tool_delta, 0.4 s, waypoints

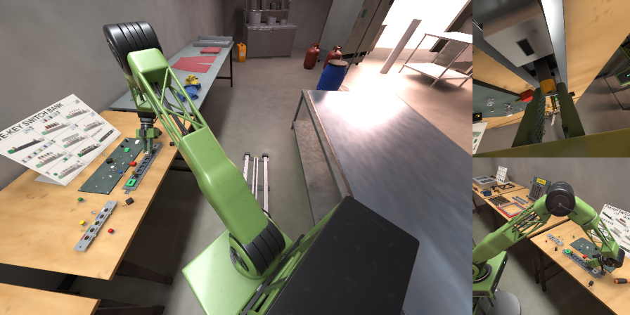R -501 642 619, 0 69 -72, 98 -13 -12, 21. Base. Camera 676, 0 74 68, 100 0 0

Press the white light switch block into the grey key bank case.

R500497502501497498492 B500500500
